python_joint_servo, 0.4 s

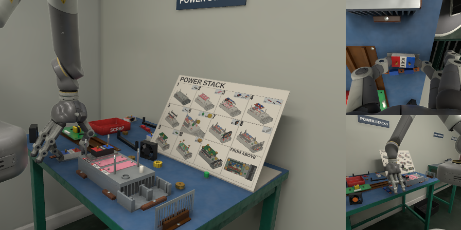R joints -4 33 22 123 -34 33 -124, 461 178 31, 0 0 -100, -95 31 0, 55, tips 0 -41 176, 30 109 169, 0 37 178, -30 108 169. Torso joints 747. Base. Camera -134 -564 391, 84 49 -24, 51 -86 6
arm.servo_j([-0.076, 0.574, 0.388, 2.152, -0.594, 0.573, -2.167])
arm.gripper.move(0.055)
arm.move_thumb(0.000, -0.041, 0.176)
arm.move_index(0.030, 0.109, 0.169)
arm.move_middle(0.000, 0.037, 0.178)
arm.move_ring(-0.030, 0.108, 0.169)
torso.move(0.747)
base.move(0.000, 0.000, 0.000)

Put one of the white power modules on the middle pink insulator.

arm.servo_j([-0.055, 0.539, 0.409, 2.158, -0.576, 0.606, -2.183])
arm.gripper.move(0.041)
arm.move_thumb(0.000, -0.026, 0.173)
arm.move_index(0.030, 0.101, 0.174)
arm.move_middle(0.000, 0.014, 0.172)
arm.move_ring(-0.030, 0.098, 0.176)
